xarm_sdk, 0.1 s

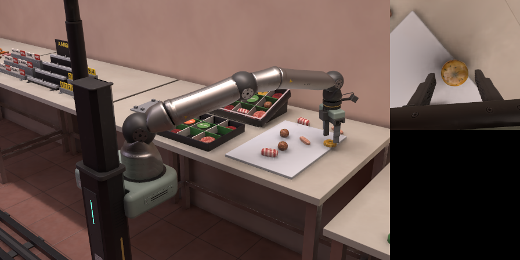R 664 -390 51, 6 -4 -100, -53 -85 0, 63. Base. Camera -831 -1109 762, 66 64 -39, 69 -72 -3
arm.set_servo_cartesian([664.4, -390.5, 51.1, 179.9, -4.0, -32.1])
arm.set_gripper_position(490)
base.move(0.0, 0.0, 0.0)

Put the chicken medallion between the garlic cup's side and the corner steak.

arm.set_servo_cartesian([664.5, -389.5, 49.1, 179.9, -4.0, -32.1])
